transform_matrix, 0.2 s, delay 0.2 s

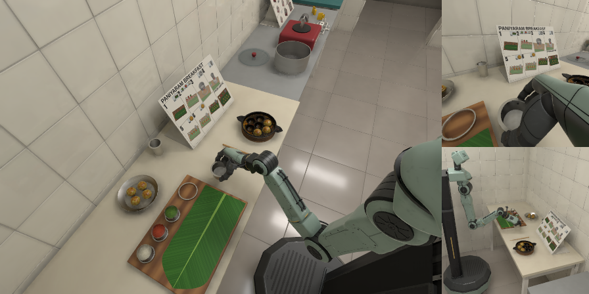R 587 -122 82, 42 37 -83, 66 -75 0, 45, tips 19 12 148, 19 100 150, 8 53 76, -14 51 67. Base. Camera 305 324 950, 31 -51 -80, -88 -46 -4
matrix: 0.623 0.663 0.416 0.587 0.552 -0.749 0.366 -0.122 0.554 0.002 -0.832 0.082; gripper: 0.045; thumb: 0.019 0.012 0.148; index: 0.019 0.100 0.150; middle: 0.008 0.053 0.076; ring: -0.014 0.051 0.067
base: 0.000 0.000 0.000

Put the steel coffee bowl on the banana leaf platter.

matrix: 0.615 0.670 0.416 0.643 0.551 -0.743 0.380 -0.048 0.564 -0.005 -0.826 0.094; gripper: 0.030; thumb: 0.020 0.026 0.148; index: 0.020 0.087 0.149
